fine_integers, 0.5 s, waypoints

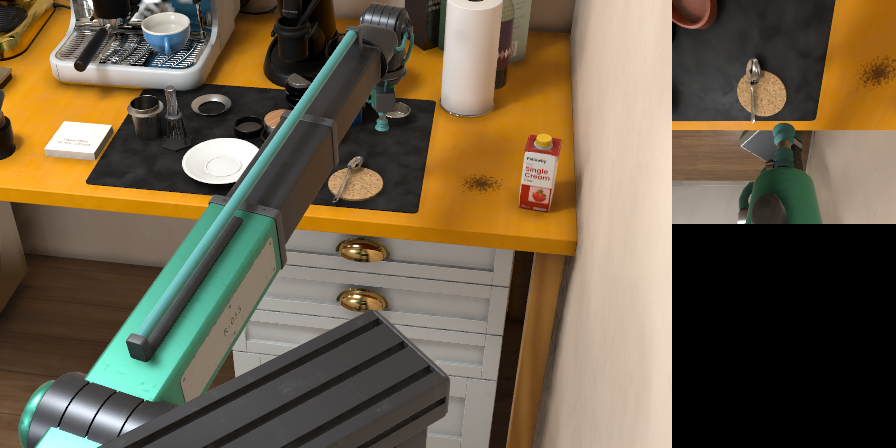R 492 -702 127, 0 1 -100, -52 -85 -1, 40. Camera -648 190 1043, 65 -45 -61, -58 -82 -1
49163,-70237,12703,-30155,8515,45,4000

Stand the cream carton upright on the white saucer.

35369,-83342,16944,-30178,8528,74,4000
